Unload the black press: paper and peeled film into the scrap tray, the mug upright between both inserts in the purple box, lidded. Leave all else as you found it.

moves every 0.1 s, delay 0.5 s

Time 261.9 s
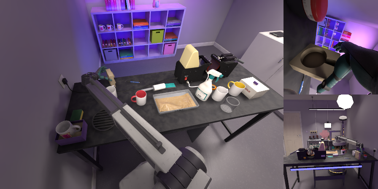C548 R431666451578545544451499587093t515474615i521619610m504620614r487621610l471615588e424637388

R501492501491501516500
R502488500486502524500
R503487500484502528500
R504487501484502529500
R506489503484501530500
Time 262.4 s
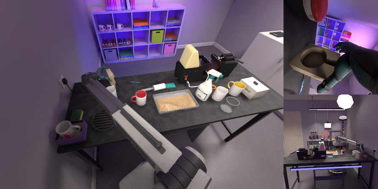C548 R430666451576548544451499587093t515474615i521619610m504620614r487620610l471615588e425636388

R508491504484500531500
R510493505484500531500
R511496506484500531500
R512499506484500531500
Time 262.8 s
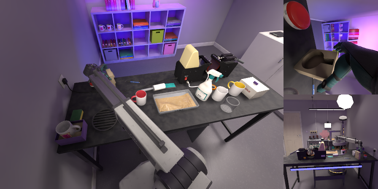C548 R430662451553581527454500589093t515474615i521619610m504620614r487620610l471615588e436619394

R512501506485500531500
R512503507485501531500
R512506507484501531500
R512510506484500531500
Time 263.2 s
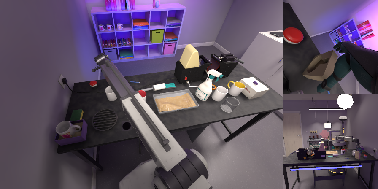C549 R432660452512599506454501589093t515474615i521619610m504620614r487620610l471615588e455610404

R511515506484500531500
R510521505484500531500
R506525503486500528500
R502527501489500522500
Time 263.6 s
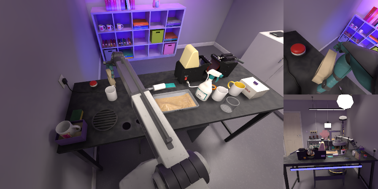C549 R432659454468593484455500589093t515474615i521619610m504620614r487620610l471615588e473613415

R496524498493500514500
R491519495496500507500
R491512495
hold
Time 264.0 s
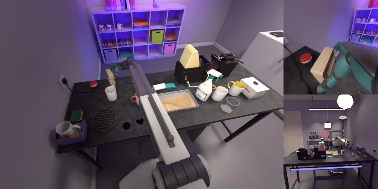C549 R433665455433566466454500589093t515474615i521619610m504620614r487620610l471615588e488632424

R500501500
hold
hold
R500500500t500504501i500495504m500496503r500498502l500496503
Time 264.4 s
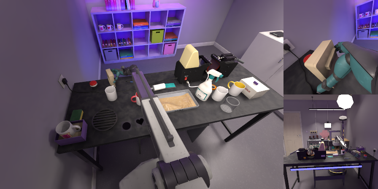C549 R430673453425554462454500589093t515474615i521619610m504620614r487620610l471615588e489644424

Rt500508503i500491506m500493505r500495504l501493506
Rt500511505i500488507m500490507r500492506l500491507
Rt500511505i500488506m500489506r500490507l500491507
Rt500502502i500499500m500489504r500489506l500491506
Rt500495498i500498501m500499500r500491504l500495504
Rt500499499i500496502m500502499
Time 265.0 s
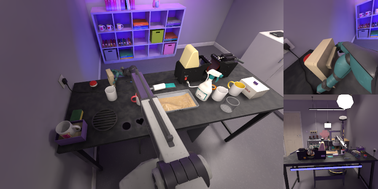C549 R430673453425554462455500589093t515476616i521616612m504618615r487619611l471613590e489645424

Rt500505501i500493503m500502499
hold
Rt501510502i500492503m500495502r500498500l500499501
Ri500492503r500496500l501497502
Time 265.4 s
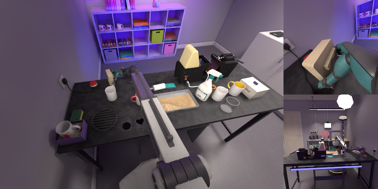C549 R430673453425554462454500589093t515482619i521610616m504605622r487607618l471602598e489645424

Ri499490503m500495502r500496500
Rt500505501i499491503
R500494500
R500484499
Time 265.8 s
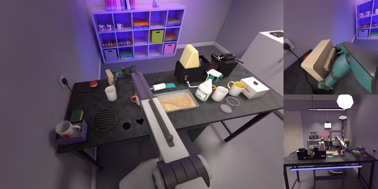C549 R430673453425554462455500589093t515483619i521606618m504607621r487604620l471601599e489645424

R496476496504498499500
R490473491510494499500
R484470482517489499500
R478466473523484499500
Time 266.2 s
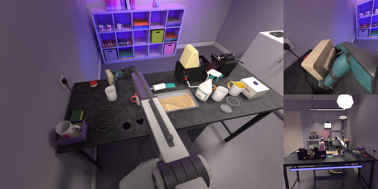C549 R430673453425554462455500589093t515485619i521606618m504602623r488600620l472598601e489644424

R475466464526480498500
R476470459526479498500
R477475454526478498500
R479480450525477498500
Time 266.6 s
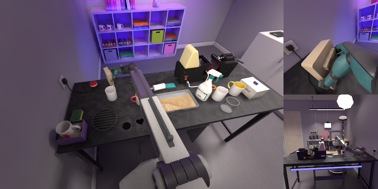C549 R427663450428559463449492586093t515485619i521607618m504601623r487600620l472598601e485634421

R480484447524477499500
R481488445524476499500
R483490444523475500500
R485493444522474500500
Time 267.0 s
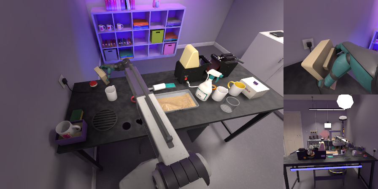C549 R417650434440574470427466559093t515485619i521607618m504601623r487600620l472598601e476622410

R486495443522474500500
R487496443521474501500
R488498443520473502500
R490499443519472502500
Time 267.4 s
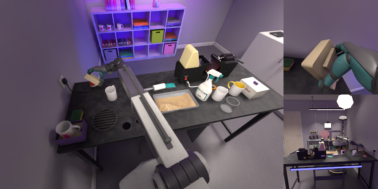C549 R409644412451585481413453516093t515485619i521607618m504601623r487600620l472598601e468615396

R492499444519471502500
R493499444518471503500
R494500444516471503500
R495501444515470503500
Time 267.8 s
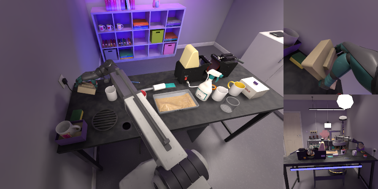C549 R407644387455589492417455467093t515485619i521607618m504601623r487600620l472598601e463612380

R496501446515469503500
R497502446514469504500
R498503447513469504500
R499503449512470504500
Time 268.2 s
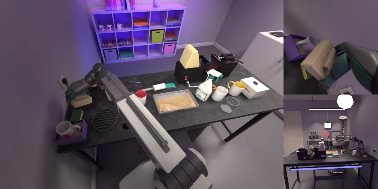C548 R403644363453588499442468425093t515485619i521607618m504601623r487600620l472598601e455608365

R500503455509473503500
R501503466506479502500
R501502479504486501500t499505501i500491503
R501501491
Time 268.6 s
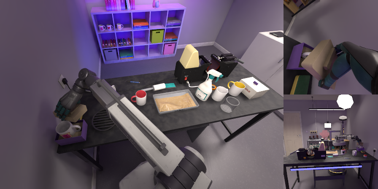C548 R401644339449586497483487402093t516485619i521607618m504601623r487600620l472598601e445606349

hold
hold
hold
R493501509502500497500
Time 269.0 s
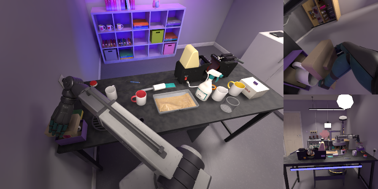C548 R401646321447584490518500402093t516485619i521607618m504601623r487600620l472598601e439604338

R486503516505500493500
R482504519507500491500
R484505518508500492500
R490509512505500495500
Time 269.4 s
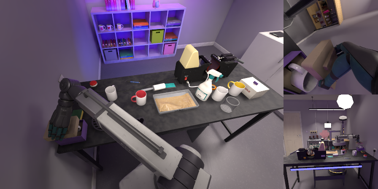C548 R401646320447584489521501402093t515485619i522606618m504601623r487600620l472598601e439604337

R496512506
R500508503
hold
hold
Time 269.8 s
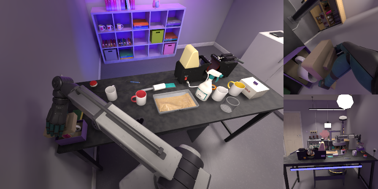C548 R394648327457590497522507403093t515485619i522606618m504601623r487600620l472598601e427602341

hold
R500501501500500501500
R500503502
R501505502500501501500
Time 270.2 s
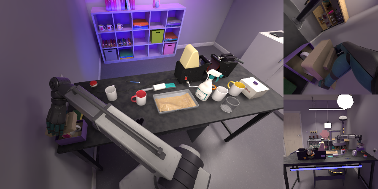C548 R393651328459591498522508403093t515485619i522606618m504601623r487600620l472598601e426605341

R501505502
R501505501
R501505502
R502504503
R503503504499500502500
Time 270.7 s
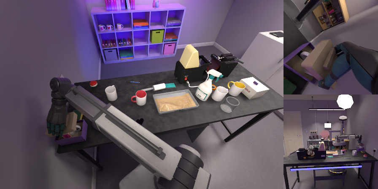C548 R393652328458591499522509403093t515485619i522606618m504601623r487600620l472598601e426606341

R504503503497500504500t501505501i499491503
R504504503496500505500
R503504504495500506500
R503504503495500506500
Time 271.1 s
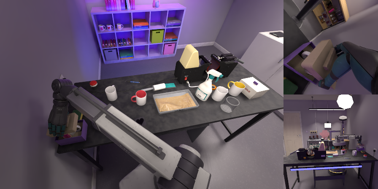C548 R393655329457590499521509403093t515485619i522606618m504601623r487600620l472598601e426608342

R503504503495500505500
R502505503497500503500
R501506502
R501506500
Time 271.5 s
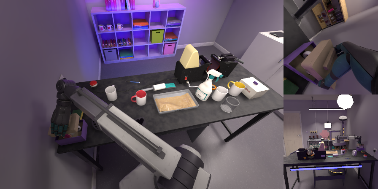C548 R394656329452588495521506402093t516484619i521607618m504601623r487600620l472598601e430611344

R501505500
R501505501t499505500
R500505501
R500505501
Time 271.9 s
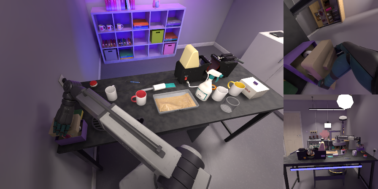C548 R394658330447584490520502402093t516484619i521607618m504601623r487600620l472598601e433615346

R501505501
R501505501
R501505501
R501505501
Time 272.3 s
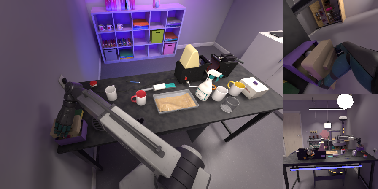C548 R395661330447584490521502402093t516484619i521607618m504601623r487600620l472598601e433617346

R501506502
R500499501
hold
hold
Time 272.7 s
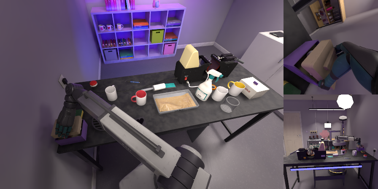C548 R395663330447584490520502402093t515484618i521606618m504601623r487600620l472598601e433619346

hold
hold
hold
Rt499504501i500495502
